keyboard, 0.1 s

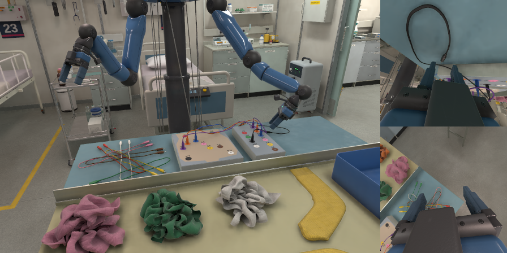R -518 263 1065, -31 80 -52, -86 0 51, 94. L 415 577 1226, -55 82 13, -23 0 -97, 40. Base. Camera 630, -1 42 91, 100 3 0

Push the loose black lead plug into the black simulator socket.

L> a3 f6 w2 x13
